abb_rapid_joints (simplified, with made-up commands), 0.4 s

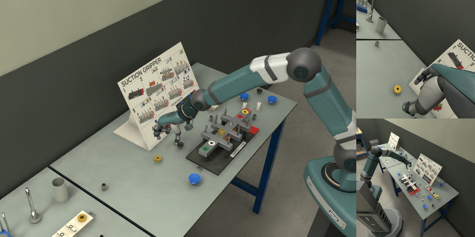R joints 39 33 99 10 3, 549 -380 921, 3 3 -100, 74 -67 0, 35, tips 15 12 124, 15 81 125, 7 43 74. Torso joints 593. Base. Camera 898 680 1906, -27 -74 -62, -95 31 5
MoveAbsJ [39.4,33.1,99.2,10.5,3.5], v10, fine, tool0;
g_MoveTo 34.9;
Set_thumb [15.2,12.1,124.2];
Set_index [15.1,81.0,125.2];
Set_middle [6.5,43.1,73.6];
Set_torso [592.9];
Set_base [0.0,0.0,0.0];

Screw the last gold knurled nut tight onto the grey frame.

MoveAbsJ [37.2,40.6,92.8,9.6,0.2], v150, fine, tool0;
Set_thumb [15.4,12.1,124.2];
Set_index [15.2,80.8,125.2];
Set_middle [6.6,43.2,73.3];
Set_base [0.1,0.0,0.0];
